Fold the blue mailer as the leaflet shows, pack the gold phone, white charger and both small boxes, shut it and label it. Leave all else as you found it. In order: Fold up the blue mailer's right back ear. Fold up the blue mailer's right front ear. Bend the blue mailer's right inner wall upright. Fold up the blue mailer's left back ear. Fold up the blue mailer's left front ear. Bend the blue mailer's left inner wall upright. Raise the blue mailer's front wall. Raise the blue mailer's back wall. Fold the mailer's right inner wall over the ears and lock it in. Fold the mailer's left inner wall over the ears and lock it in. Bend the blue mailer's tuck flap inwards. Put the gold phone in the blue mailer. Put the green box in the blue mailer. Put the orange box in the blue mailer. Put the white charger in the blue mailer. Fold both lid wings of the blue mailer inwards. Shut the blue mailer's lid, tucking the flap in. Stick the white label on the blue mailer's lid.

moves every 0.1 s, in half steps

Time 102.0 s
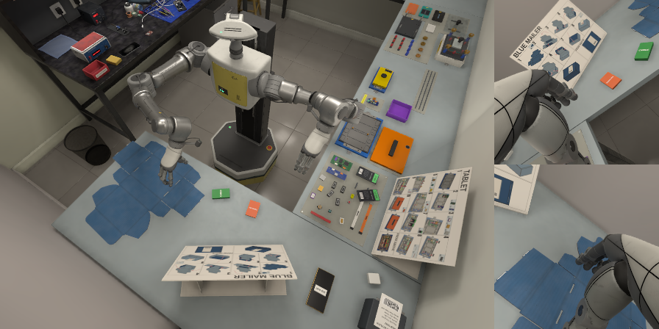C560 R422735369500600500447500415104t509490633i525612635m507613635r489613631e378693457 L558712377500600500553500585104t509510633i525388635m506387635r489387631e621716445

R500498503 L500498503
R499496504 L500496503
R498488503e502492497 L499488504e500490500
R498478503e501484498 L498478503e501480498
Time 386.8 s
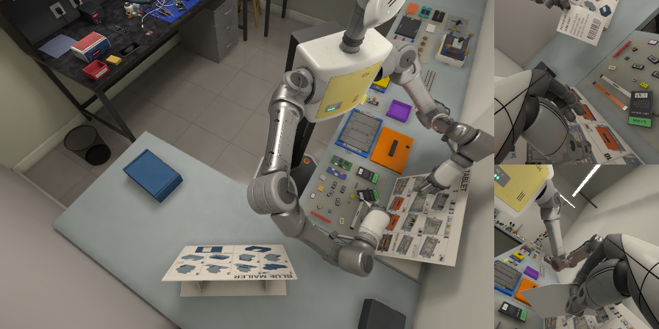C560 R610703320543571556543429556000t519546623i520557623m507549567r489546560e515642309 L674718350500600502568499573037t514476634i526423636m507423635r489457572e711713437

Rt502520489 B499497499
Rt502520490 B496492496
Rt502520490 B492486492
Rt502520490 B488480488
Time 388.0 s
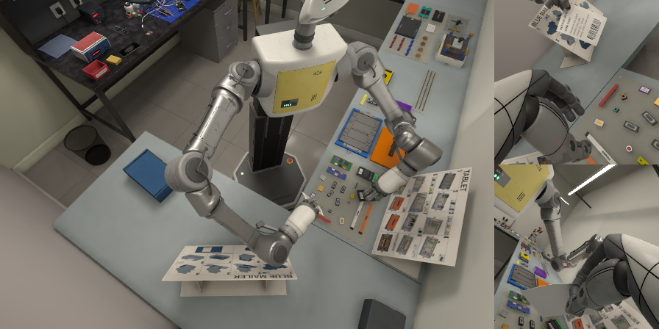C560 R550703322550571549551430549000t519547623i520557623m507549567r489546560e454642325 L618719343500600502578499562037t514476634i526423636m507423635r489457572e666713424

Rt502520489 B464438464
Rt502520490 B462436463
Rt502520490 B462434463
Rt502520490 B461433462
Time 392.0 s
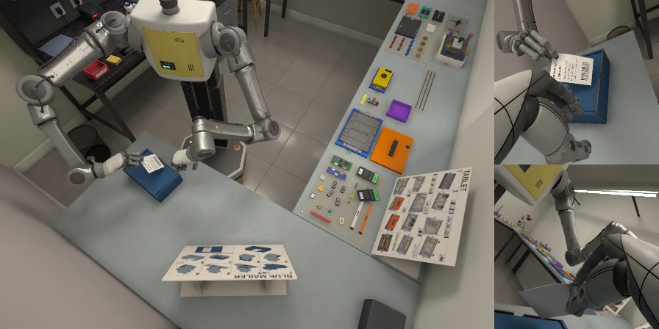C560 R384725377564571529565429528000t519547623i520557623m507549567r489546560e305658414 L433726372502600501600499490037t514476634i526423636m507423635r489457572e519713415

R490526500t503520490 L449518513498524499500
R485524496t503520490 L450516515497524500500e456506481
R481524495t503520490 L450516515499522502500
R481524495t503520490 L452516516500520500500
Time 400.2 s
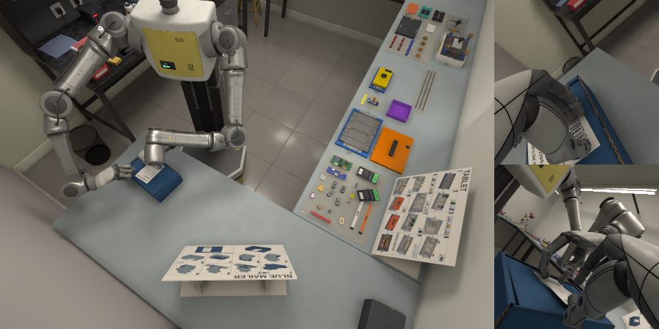C560 R368743371565571529565429528006t517534622i518568624m507547580r489543571e312674413 L390748387501600500580499441033t515474634i526424635m506424634r489456570e483717407

R448480518
R437476532
R434472542
R437472555
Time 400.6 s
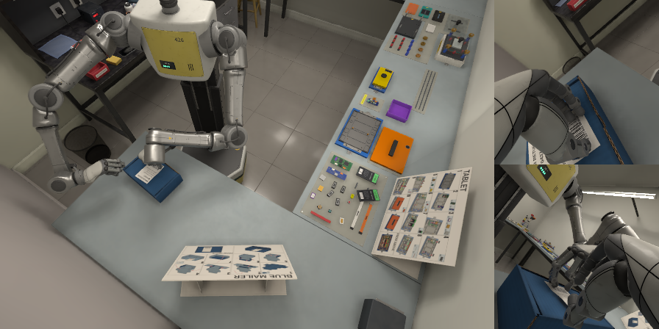C560 R355739377565571528565430528006t517534622i518568624m507547580r489543571e303668418 L390748387501600500580499441033t515474634i526424635m506424634r489456570e483717408

R444472562
R447474568
R451474566e454460543
R458478561e462466539
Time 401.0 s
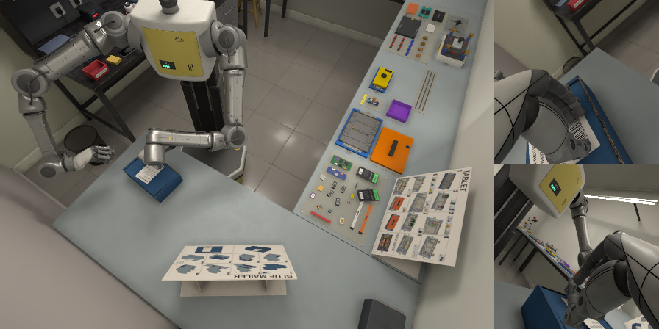C560 R344733390565571528565430528006t517534622i518568624m507547580r489543571e291659428 L390748387501600500580499441033t515474634i526425635m506424634r489456570e484717408

R470482545e475480526
R484492523e490492513
hold
hold
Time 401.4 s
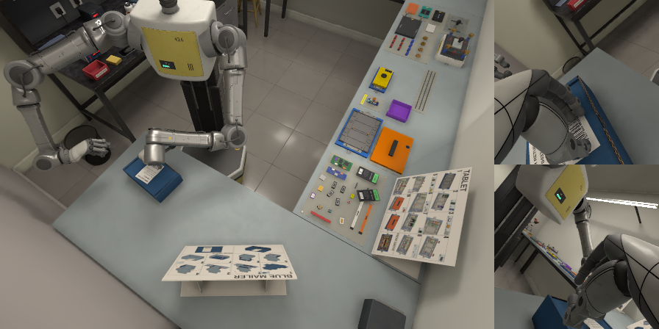C560 R339731396565571528565430528006t517534622i518568624m507547580r489543571e287656432 L390748387501600500580499441033t515474634i526425635m506424634r489456570e484717408

hold
L502502497
L503504492498498496500
L497506485
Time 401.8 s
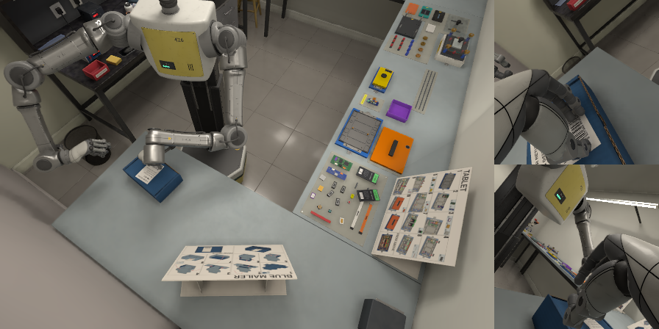C560 R339732396565571529565429528006t517534622i518568624m507547580r489543571e287656432 L390748387501600500580499441035t514475634i526424635m506424635r489456570e483717407

L492506478497496498500t500502500i499499500m500499501r500501501
L485506473497494498500
L482506471498492499500t500501500m500498501
L482508471498492499500
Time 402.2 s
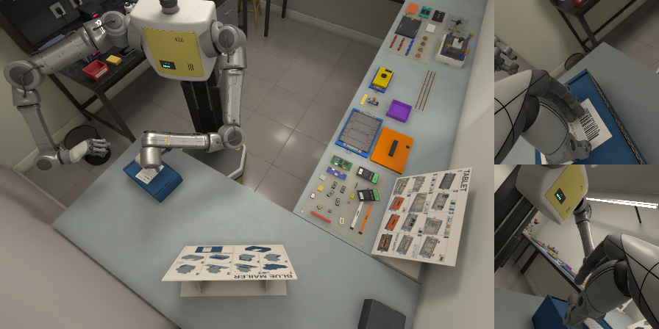C560 R340731396564571529565429528006t517534622i518568624m507547580r489543571e287656432 L387747382502600499582498443036t514476634i525423635m507425634r489457571e480715405

L482508471498492499500i500499500m500496502e484480482
L482508471498492499500m500495503e490472474
L482510471498492499500i500498501m500495503e487474477
R502498501 L482508471498492499500m500495503
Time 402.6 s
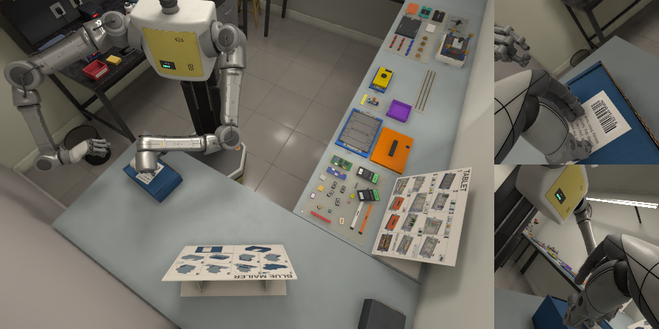C560 R340731396564571529565429528006t517534622i518568624m507547580r489543571e287656432 L384747377502600499585498447036t514476634i526424635m507424634r489457571e478710401

L484510472498494499500
L484510472497494498500
L484512472497492498500i499498500m499494502
L487516477i499498500
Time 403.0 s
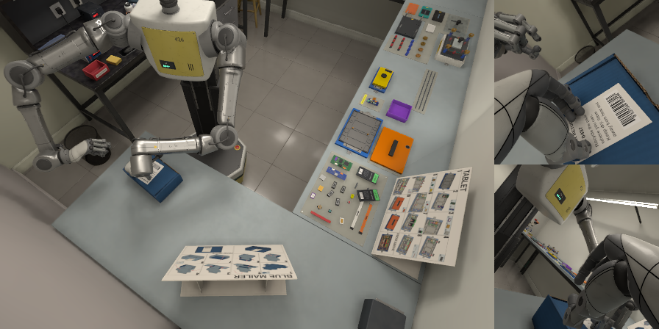C560 R340731396564571529565429528006t517534622i518568624m507547580r489543571e287656432 L379747371502600499587498450036t514476634i526423635m507424635r489457571e473707399

L494520485
L500520490i499497501m499494503
Lm499493503
L502520494498496496500i500496501
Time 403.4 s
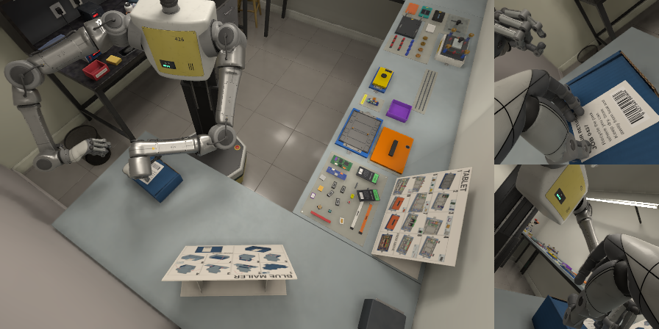C560 R340731396564571529565430528006t517534622i518568624m507547580r489543571e287656432 L378747370501600499587499451036t514476634i525423635m507423634r489457571e472707399

Lm500493503
Lm500493504
hold
Rt500498501i500502500 L506516499t500502500i500494501m500490503
Rt499494501i499505500 L506498499t499506500i500489501m500485503
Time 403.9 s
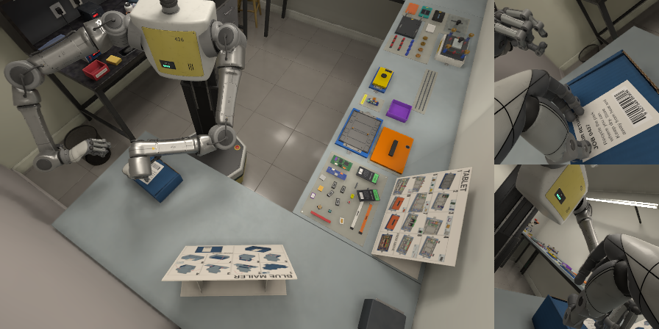C560 R340731396564571529565429528007t517534622i518568624m507547580r489543571e287656432 L378747370500600499588499452038t514476634i525422635m507423635r489457571e472707399

Rt499491500i499508500 L506478499t499509500i500485501m500480503
Rt498489500i498510500 L510460500t498510500i500485500m500477502e512474479
Rt498489500i499511500 L523450503t498511500i500492500m500488499e529464472
Rt498489504i499511504 L549456503t498511500i500494500m500497498e547472479
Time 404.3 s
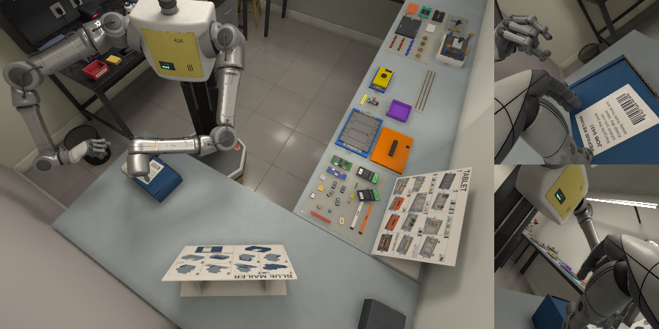C560 R339732396565571529565429528025t515522622i517580624m507547580r489543571e287656432 L380741369503600498588497452069t512488634i525405636m507399637r489457571e475703396

Rt497486507i500508506 L570466499t499509500i500496500m500501498
Rt498492507i500508507 L584474497
L588476495
Rt500498501 L591478495
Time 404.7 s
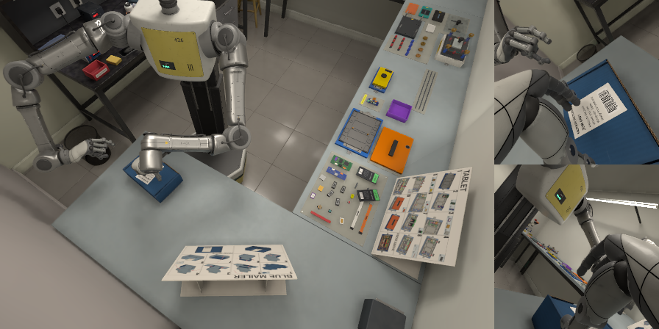C560 R340731396565571529565429528042t512511630i516591632m507547580r489543571e287656432 L395735368502600498588497453079t511496634i525401636m507400635r489457571e489702395

L592478496
Rt500500499 L592476496
Rt500501500 L591478495
L591478495
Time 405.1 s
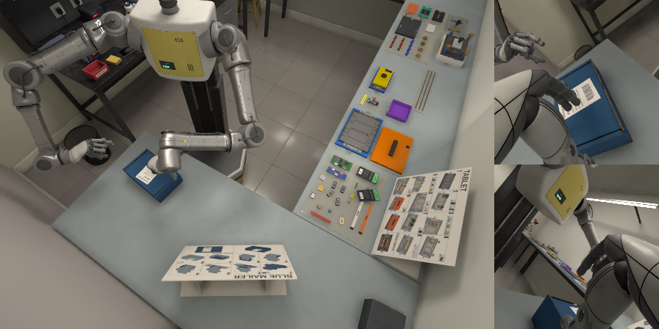C560 R339731396565571529565429528042t512510630i516591632m507547580r489543571e287656432 L413730367502600498588497453080t511497634i525401636m507400635r489457571e505700397

L589478496
L582480496
L569482496
L542488498
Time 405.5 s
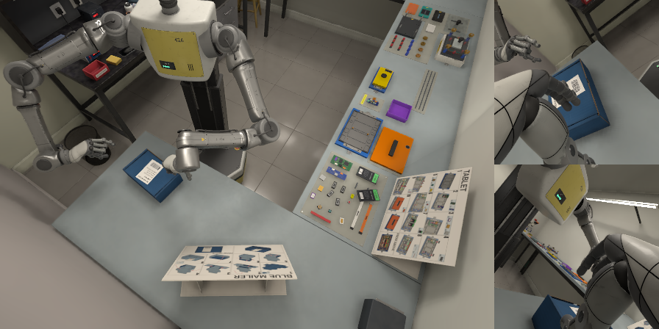C560 R340731396565571529565429528042t512511630i516591632m507547580r489543571e287656432 L429726366502600498588497452080t511497634i525401636m507400635r489457571e517697400

hold
hold
L502500501
hold
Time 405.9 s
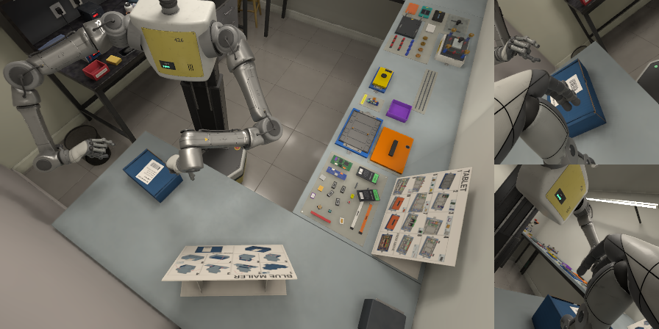C560 R339731396565571529565429528042t512511630i516591632m507547580r489543571e287656432 L431726366503600498588497452080t511497634i525401636m507400635r489457571e519697400

hold
L503498502
R505498504 L504498501
hold
hold
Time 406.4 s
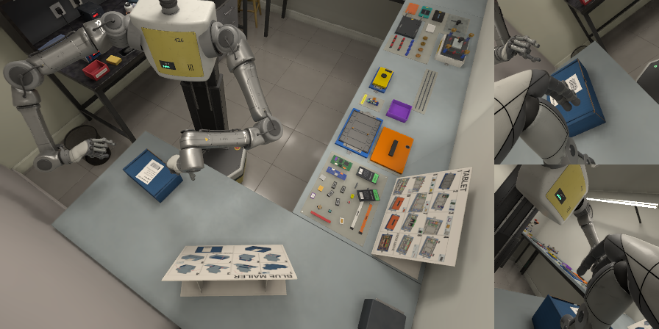C560 R340731396565571529565429528042t512511630i516591632m507547580r489543571e287656432 L432726365503600498588497452080t511497634i525401636m507400635r489457571e519697400

hold
hold
hold
hold
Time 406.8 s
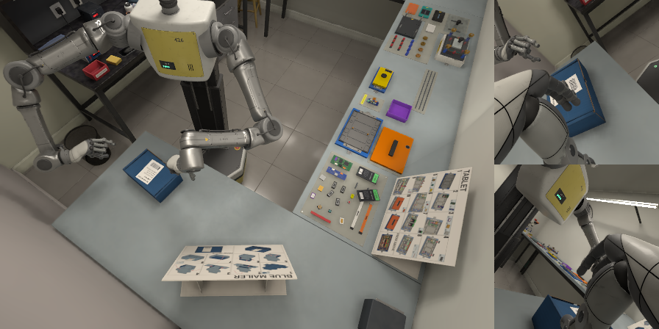C560 R340731396565571529565429528042t512511630i516591632m507547580r489543571e287656432 L432726365503600498588497452080t511497634i525401636m507400635r489457571e519697400

hold
hold
hold
hold
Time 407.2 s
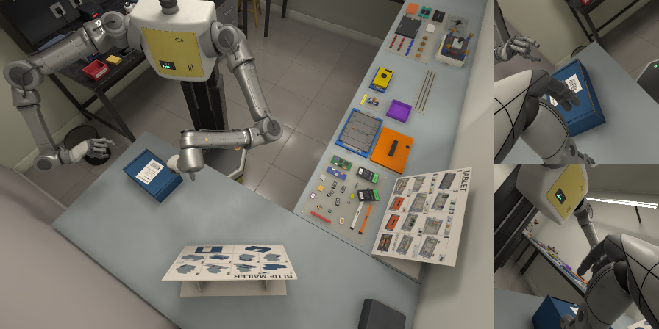C560 R340731396565571529565429528042t512511630i516591632m507547580r489543571e287656432 L432726365503600498588497452080t511497634i525401636m507400635r489457571e519697400

done
